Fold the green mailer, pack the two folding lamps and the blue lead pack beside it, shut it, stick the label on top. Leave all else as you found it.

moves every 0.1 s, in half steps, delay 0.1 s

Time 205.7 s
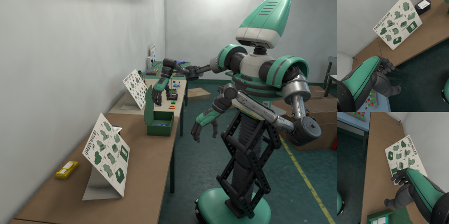C524 R493623553509599512441515421060t515509624i521585625m504584625r488585622l472587609e537602637 L545622452514599501599486502053t515487624i521419626m504419625r487419621l472417610e637607442

B508532548
R501500506500500500500 B507525537
B505516525
B503508513
B502501505
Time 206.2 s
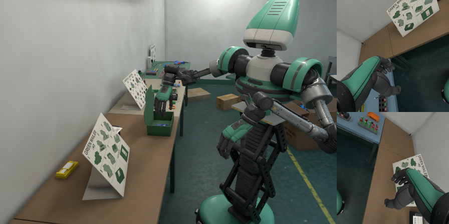C524 R498623525507599514451516414060t515509624i521585625m504584625r488585622l472587609e531602615 L561622432514599503598486514053t515487624i521419626m504419625r487419621l472417610e653607433

B504498505
B508496510
B513495516
B518493521
B521492526
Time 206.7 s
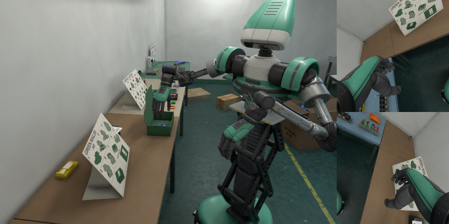C524 R494622520507599513455515412060t515509624i521585625m504584625r488585622l472587609e523602610 L561621429513599503597486518053t515487624i521419626m504419625r487419621l472417610e653607433

B525491531
B528490536
B531488539
B534487543
B537486546
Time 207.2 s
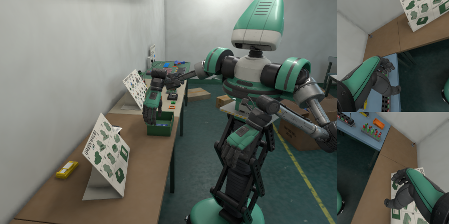C524 R483623499505599514466515407060t515509624i521585625m504584625r488585622l472587609e500602591 L561621417513599504594486531053t515487624i521419626m504419625r487419621l472417610e652607433

B540485550
B541485552
B543485554
B544484555
B545483556
